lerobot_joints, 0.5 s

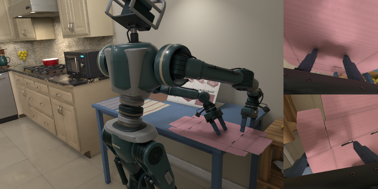R joints 71 36 -100 48 97 -84 -78, 492 -356 814, -35 0 -94, -94 2 35, 110. L joints 52 -16 -83 53 64 -51 -26, 395 -260 818, 0 -54 -84, 100 0 0, 65. Torso joints 454. Base. Camera -673 -778 1374, 65 70 -28, 72 -69 -7
{"right_j1.pos": 70.8, "right_j2.pos": 36.2, "right_j3.pos": -99.8, "right_j4.pos": 47.8, "right_j5.pos": 97.1, "right_j6.pos": -83.8, "right_j7.pos": -77.6, "right_grip.pos": 100, "left_j1.pos": 51.8, "left_j2.pos": -16.1, "left_j3.pos": -83.4, "left_j4.pos": 53.1, "left_j5.pos": 64.2, "left_j6.pos": -51.3, "left_j7.pos": -25.8, "left_grip.pos": 59, "t1.pos": 453.7, "forward.pos": 0.0, "left.pos": 0.0, "turn_left.pos": 0.0}

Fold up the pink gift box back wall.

{"right_j1.pos": 73.2, "right_j2.pos": 40.2, "right_j3.pos": -99.4, "right_j4.pos": 55.4, "right_j5.pos": 96.5, "right_j6.pos": -85.6, "right_j7.pos": -74.0, "right_grip.pos": 100, "left_j1.pos": 51.4, "left_j2.pos": -16.6, "left_j3.pos": -83.5, "left_j4.pos": 51.6, "left_j5.pos": 64.5, "left_j6.pos": -51.0, "left_j7.pos": -26.6, "left_grip.pos": 59, "t1.pos": 453.3, "forward.pos": -0.1, "left.pos": 0.0, "turn_left.pos": 0.0}
